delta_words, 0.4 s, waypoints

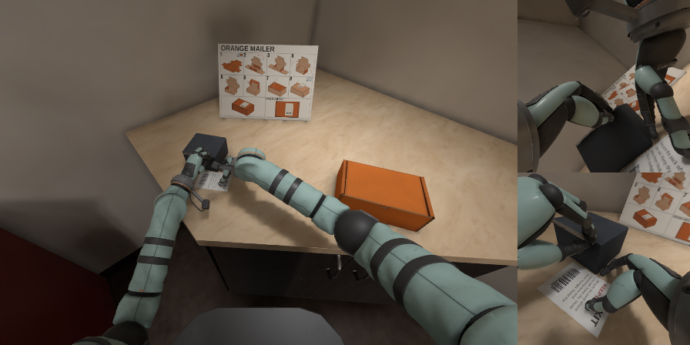R -127 522 450, -54 84 -5, 1 6 100, 76, tips 13 8 105, 18 70 105, 3 123 91. L -168 458 472, 23 50 83, -13 86 -49, 0, tips 13 -34 104, 18 -46 105, 3 -48 105. Base. Head 0 45. Camera 533, 0 75 67, 100 0 0

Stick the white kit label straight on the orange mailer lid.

R near 1 close 1t500500500i500500500m500499501 L left 2 up 6 near 4 ccw 1 close 1t505467480i499519490m501510495 B500500500
